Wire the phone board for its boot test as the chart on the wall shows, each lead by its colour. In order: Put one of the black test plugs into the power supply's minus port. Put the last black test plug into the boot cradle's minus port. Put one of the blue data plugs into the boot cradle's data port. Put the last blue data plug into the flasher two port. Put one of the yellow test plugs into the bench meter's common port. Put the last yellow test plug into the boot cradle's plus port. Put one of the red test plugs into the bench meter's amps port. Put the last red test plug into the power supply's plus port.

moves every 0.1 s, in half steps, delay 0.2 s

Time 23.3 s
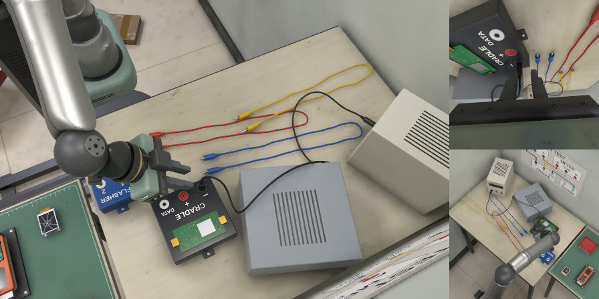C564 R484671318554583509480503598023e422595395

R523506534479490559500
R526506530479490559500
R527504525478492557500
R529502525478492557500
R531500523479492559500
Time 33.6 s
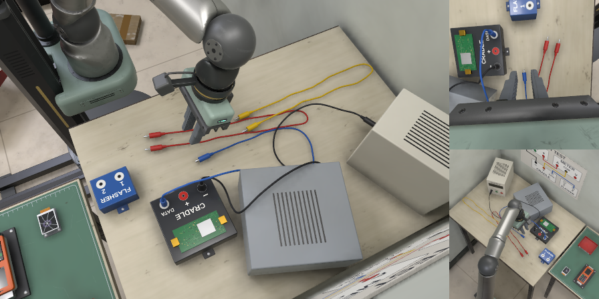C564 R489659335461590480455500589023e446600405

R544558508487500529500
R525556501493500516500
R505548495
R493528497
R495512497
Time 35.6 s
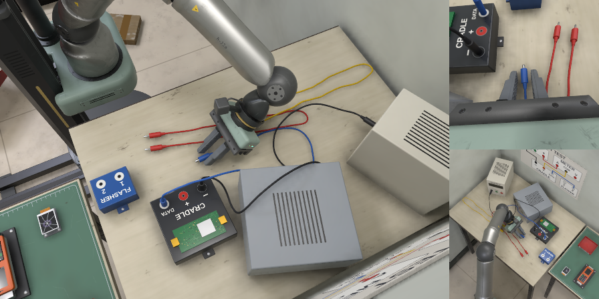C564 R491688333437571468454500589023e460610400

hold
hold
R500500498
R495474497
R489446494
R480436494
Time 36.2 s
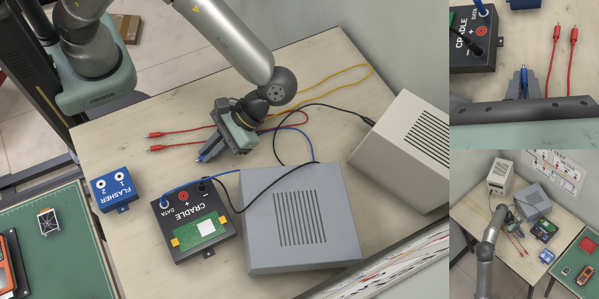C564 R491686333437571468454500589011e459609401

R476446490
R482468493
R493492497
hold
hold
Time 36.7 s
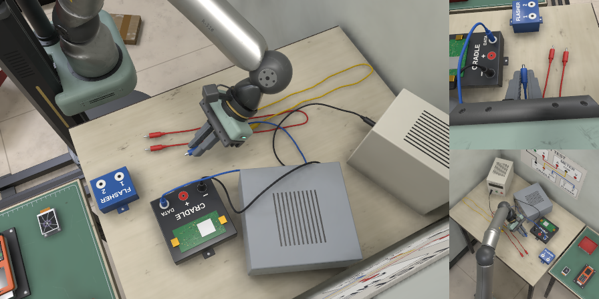C564 R486674332438571468454500589011e454605402

R487480496505500493500
R469460490509500482500
R452464483518500464500
R446480482525500450500
R441488481526502444500
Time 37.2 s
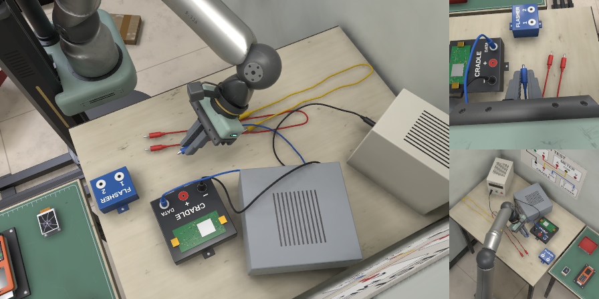C564 R480669329449582473454500589011e444599403

R443494480526502444500
R443496480528500446500
R443496480528500446500
R443496480528502444500
R441494481528502444500
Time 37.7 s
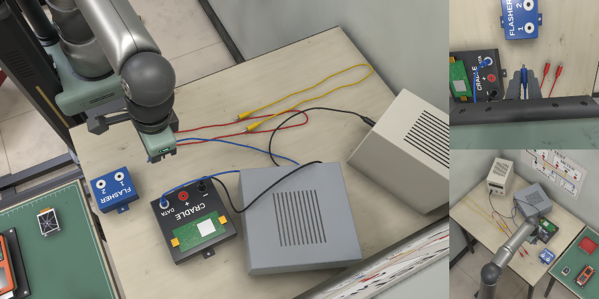C564 R464667324498600498455501589011e424592404

R441492479528500446500
R443490478528500446500
R441488479528502444500
R439488479525502448500
R448508482518500464500
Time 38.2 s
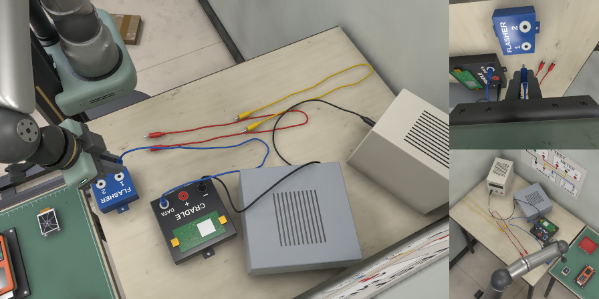C564 R447664318549584523457500590011e413595393

R462528485510500480500e474522458
R480530492504500491500
R493522497
R502512502
hold
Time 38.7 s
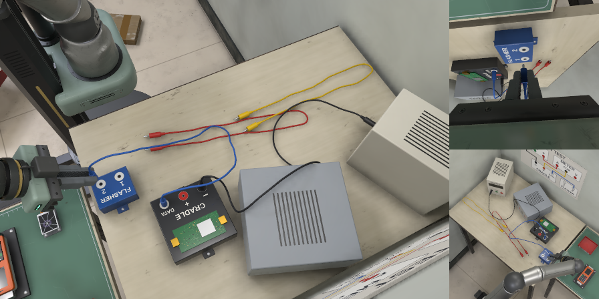C564 R439669315564571530457500590011e408600383

hold
hold
R496512501
R494524503502502500500
R494524503
R498518500
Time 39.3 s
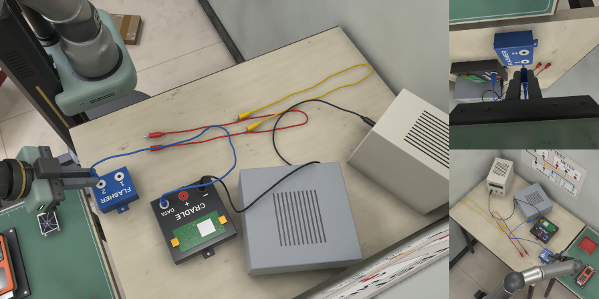C564 R438671315564571530457500590011e408600383

R500514500
R500514500
R500512500
R500512500
R500514502
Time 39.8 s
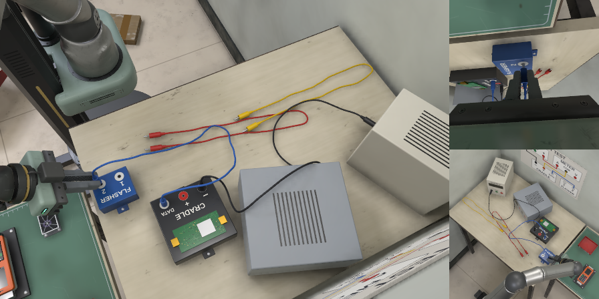C564 R438676315564571530458500591011e408601381

R502518502
R502522502
R502524502
hold
R502516502
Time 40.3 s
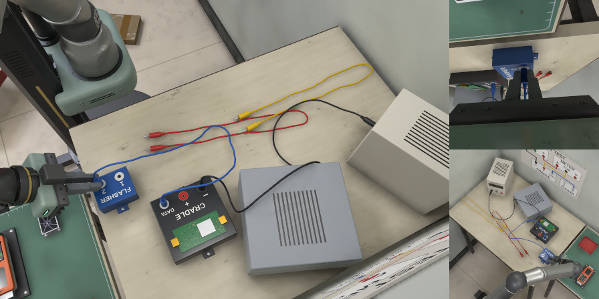C564 R438678315565570530458500591011e408601380

R502510502
R500506502
R500500502
R500498500
R500496500
hold
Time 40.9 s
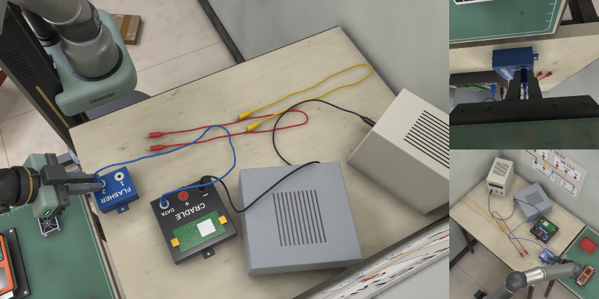C564 R438678315564571530458500591011e408601381

hold
R498496500500500498512
hold
hold
hold
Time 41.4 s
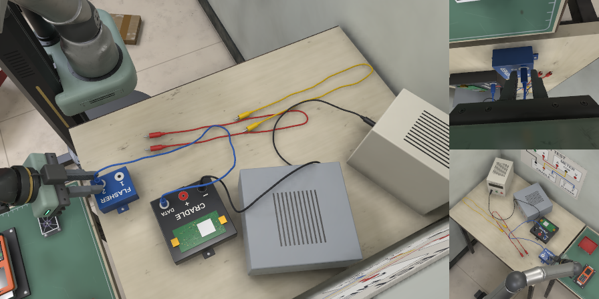C564 R438677315564571530458500591023e408601381

R491488496
R473466487
R482442493499500504500
R520422510494498513500
R556418526488498525500
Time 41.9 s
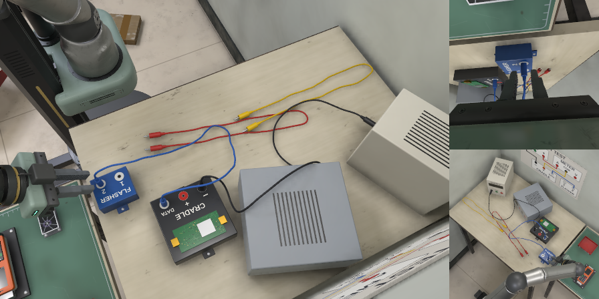C564 R434670314564571529458500591023e407600382

R576434536484500534500
R589454542479498539500
R596470545478498543500
R598482546478498543500
R598488546478498543500
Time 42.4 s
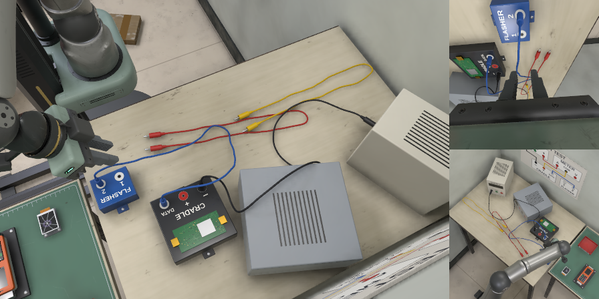C564 R455654324536592517456501590023e415592402

R598492546478498543500
R600496546478498543500
R598500546478498543500
R598502546478498543500
R598504546478500543500
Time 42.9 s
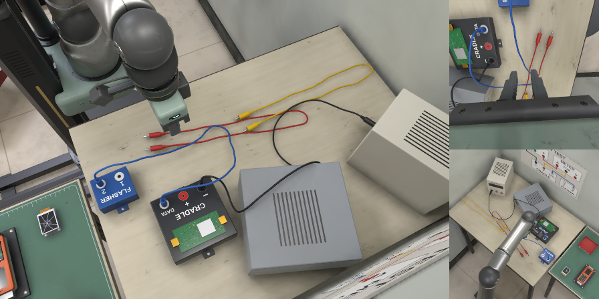C564 R483652337495600496454501589023e427592408

R600508546478500543500
R598514544478498543500
R596520545480498545500
R594532545480498543500e625584494
R590548542481498538500
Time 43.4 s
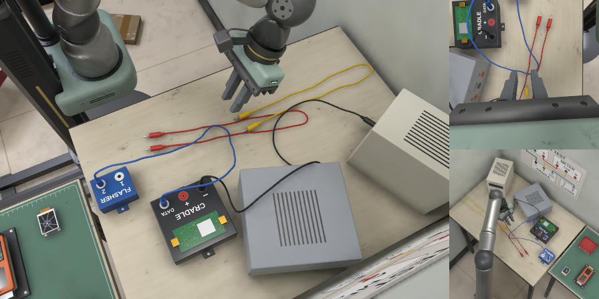C564 R511655350456586476452501588023e456605405

R576558534487500527500
R560566525493500516500
R533560512498500509500
R507550503
R495532497
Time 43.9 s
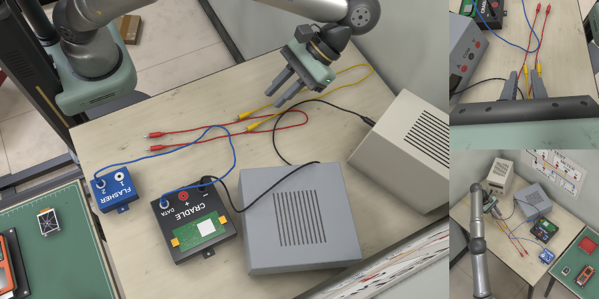C564 R529670358438571466452500588023e480627406

R495512497
hold
hold
hold
R487512494500498500493
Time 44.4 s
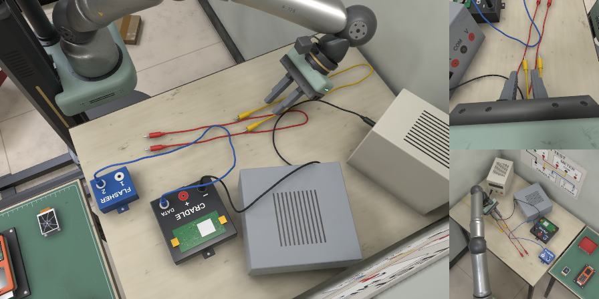C564 R529674358438571466452499588023e479626406

R471522489498496500500
R469524488498496498500
R473524489500496498500
R477524488500496500500
R480524490
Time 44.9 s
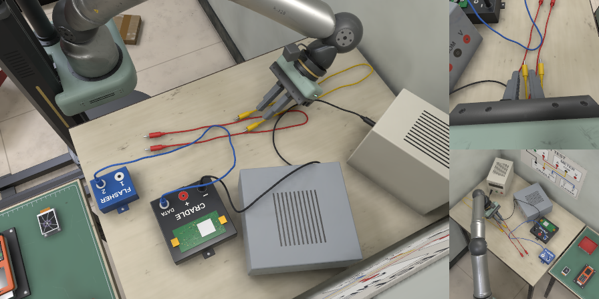C564 R522679355439571464449500586016e474620406

R484522491500498500500
R489520494
R494520499
R496518501
R498514502
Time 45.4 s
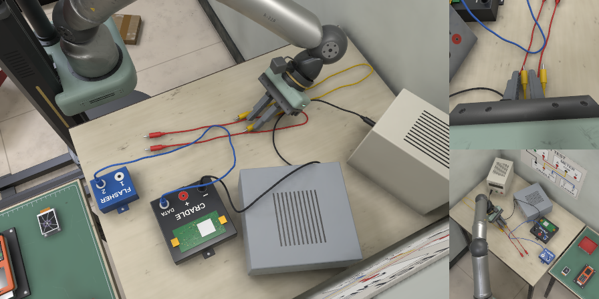C564 R518685353440571463448500585016e473618406

R498512502
R500508502
R500508502
hold
R500508502502500500484
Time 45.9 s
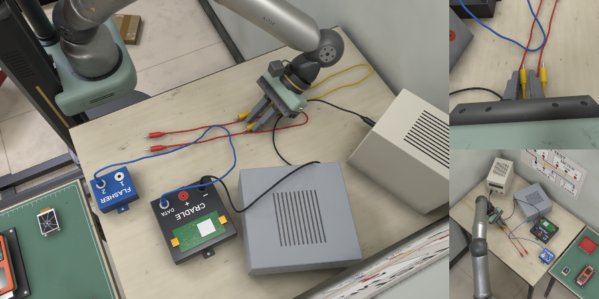C564 R518687354440570462448501585016e473619406

hold
hold
hold
hold
hold
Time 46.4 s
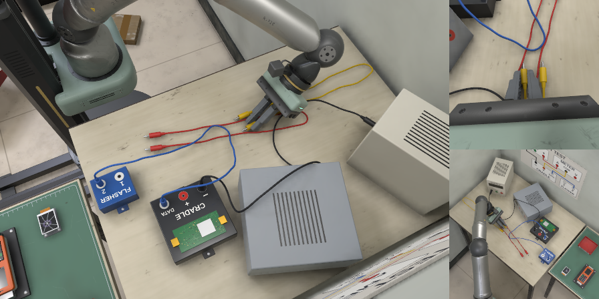C564 R518687354440570462448501585011e473619406

R499476496
R500448490
R502436479
R505446473
R502468479
hold
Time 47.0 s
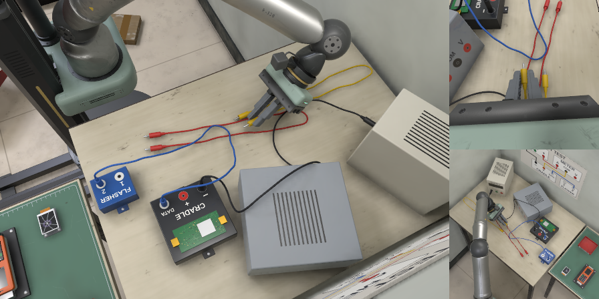C564 R519676350440571463448500585011e472618405

hold
hold
R503486493500486500500
R505472485500472500500
R508470476500458500500
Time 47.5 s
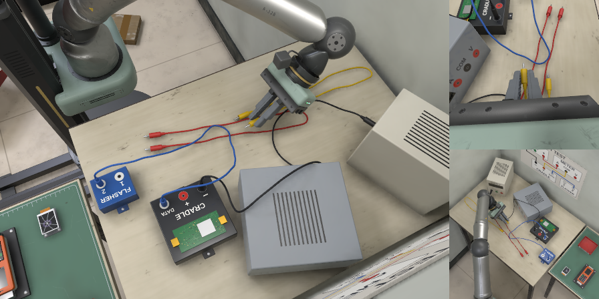C564 R519673348441571460444500583011e471617405

R514480465500446500500
R515482460500442500500
R517486460500440500500
R517496462500440500500
R518508464500442500500e448468494
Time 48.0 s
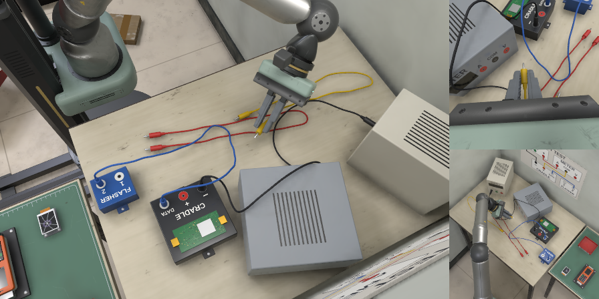C564 R523667339467571437412500547011e460607408

R515520473500442500500
R512530479500446500500
R510536488502460498500
R506540491502474500500
R503532493500488500500
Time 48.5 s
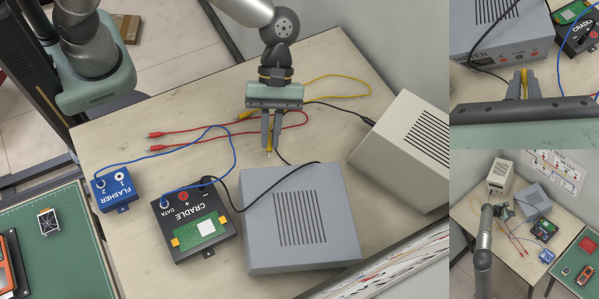C564 R526674332501571429400500498011e448600407

R501522494
R500510498
hold
hold
hold
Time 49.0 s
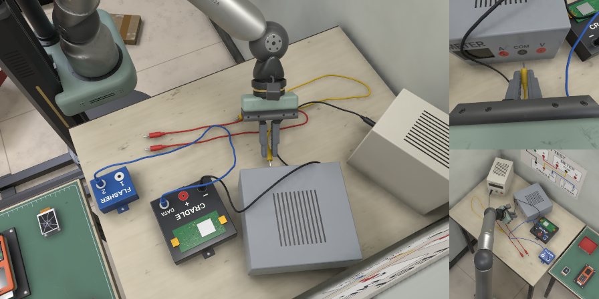C564 R527679331505571430400500493011e449600406

R502498487500498500500
R502498479
R502500477
R501502484
R501502485
R502498487
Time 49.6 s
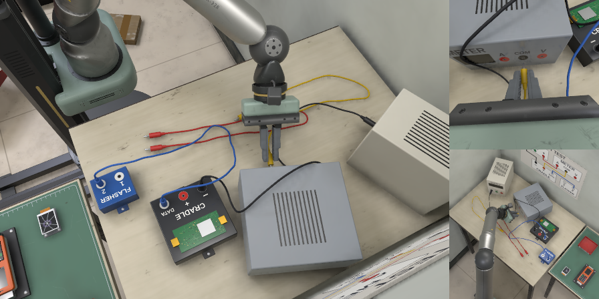C564 R527678327505571430400500492011e449601404

R502498487
R500500490
hold
hold
R500500492
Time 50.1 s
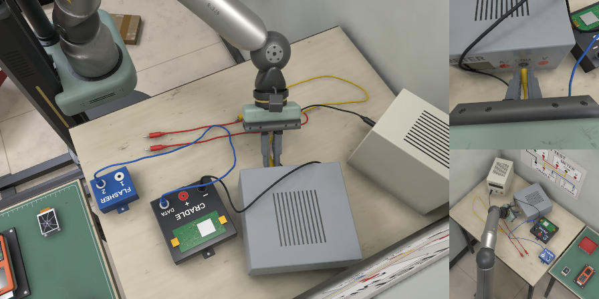C564 R527678324506571430400500492011e450602403

R499500486
R501502484
R501502484
R501504482
R500504480
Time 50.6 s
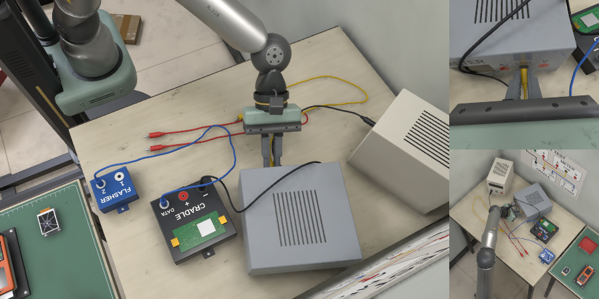C564 R528678323505571430400499492011e450602402

R500504480
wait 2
R500504490
R499504494
R500504498
R498504500
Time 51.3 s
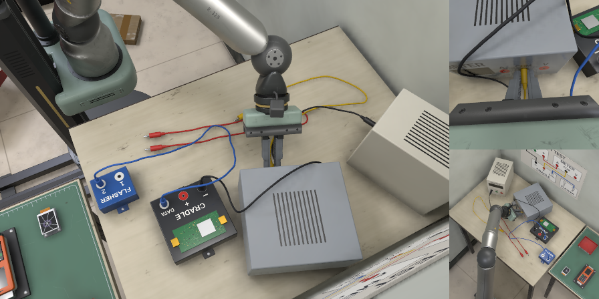C564 R528678322506571430400500492011e450603402

hold
R498504500
hold
hold
R498504502502500500512
hold
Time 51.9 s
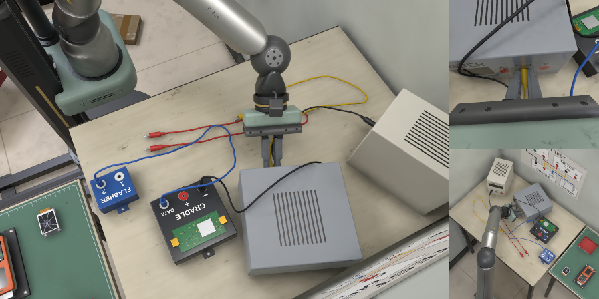C564 R528678322506570429400500492011e450602403

R500500500
hold
R498488513500502500500
R497466537500504500500
R495456558500520500500
R494466564500544500500
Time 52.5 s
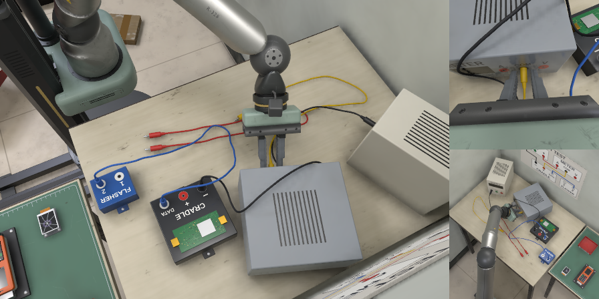C564 R527677324505571430400500493023e449601405

R496478564500560502500
R494486564500564502500
R496490564500566500500
R496492566500566500500
R497496568500566502500
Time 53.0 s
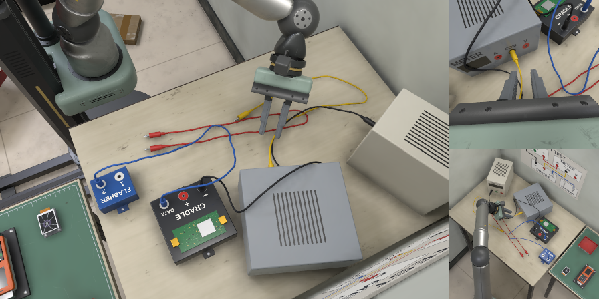C564 R526669342473571435408500538023e460607409

R499498569500564502500
R499502569500560502500
R497508570500550502500
R494520552500534500500e518520497
R490532524500516500500
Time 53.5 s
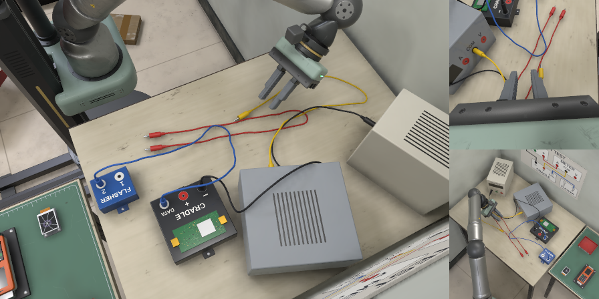C564 R525668361441571461444500583023e474618411

R490528502
R496514499
R498502498
hold
R500500500
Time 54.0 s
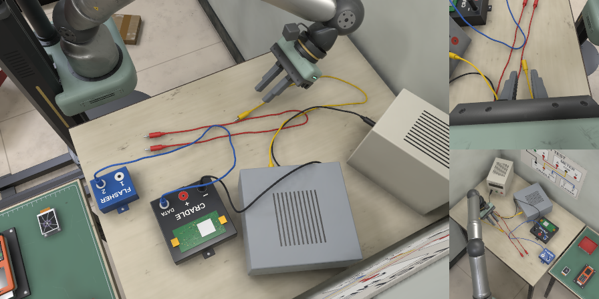C564 R523674366437571468454500589023e474619410

R493506497500496500500
R478518494500490500500
R468524492500488500500
R468524490500486500500
R471524489498486500500
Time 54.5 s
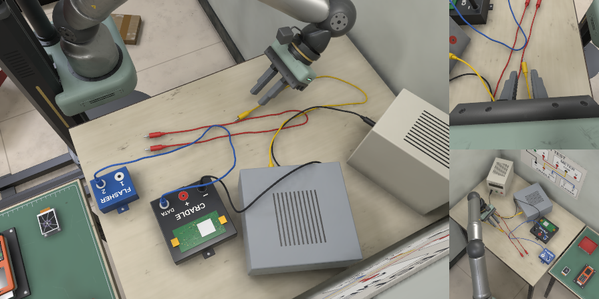C564 R519677365439571464449500586023e470615411

R478526490498490500500
R484526491500494500500
R488524492
R489520498
R491516506
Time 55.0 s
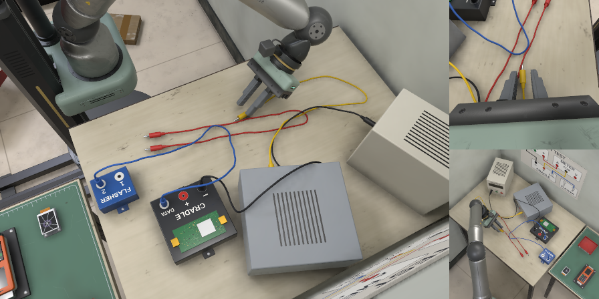C564 R513684362442570459442500581023e466611411

R494510509
R498510509
R499510504
R498506502
R500504500
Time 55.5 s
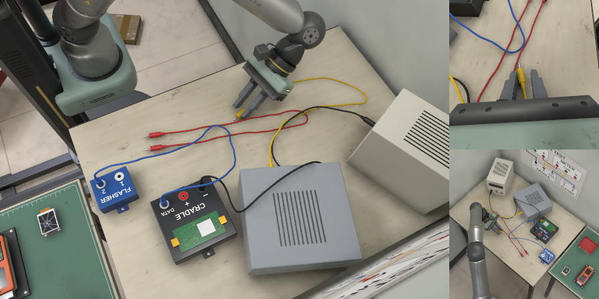C564 R512688364442570459442500581023e466611412

R500504500500500500478
hold
hold
hold
hold
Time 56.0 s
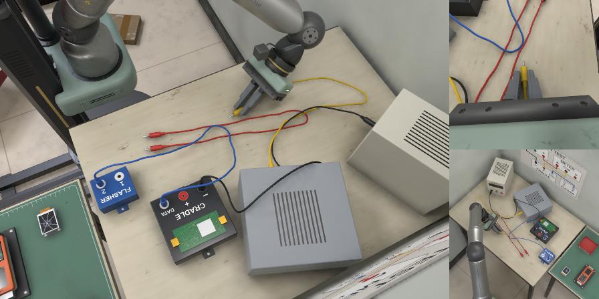C564 R512688364442570459442500581011e466611412

hold
R497474494
R494444489
R488434480
R487448476
R491470483
hold
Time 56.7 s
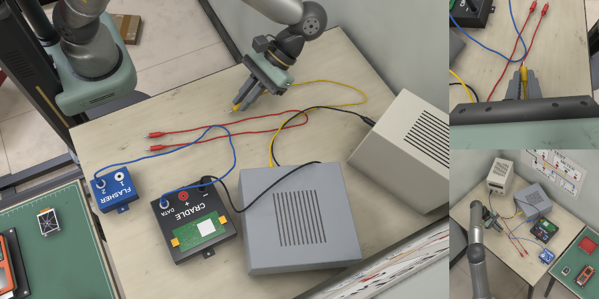C564 R510677361443571459442500581011e462607412

hold
hold
R497468494501504494500
R491438487499510484500
R486424482496522468500
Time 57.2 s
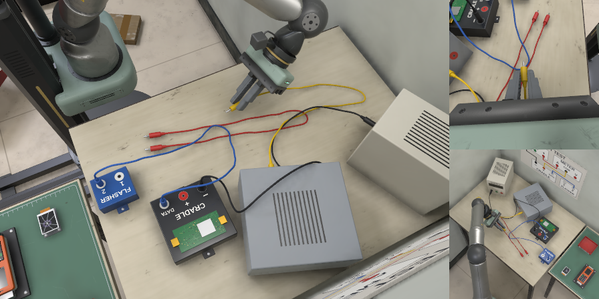C564 R509672359443571459443501582011e460606412

R488426478494530456500
R484430470495534450500
R483436467494536448500
R478446457494536448500
R472456448492534449500
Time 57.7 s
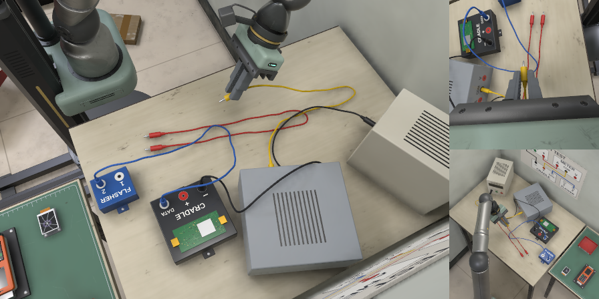C564 R505652352466589468473523593011e445597412

R466470441492534449500
R464482438495534450500
R463492434495534450500
R463498434492534449500
R463504434492534449500
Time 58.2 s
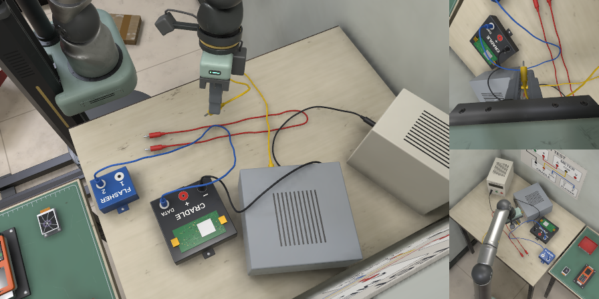C564 R496645335501595468519531593011e428591415

R463512434494536448500
R465524435494536448500
R468534441492534449500
R471552446493532451500
R475564454493532452500
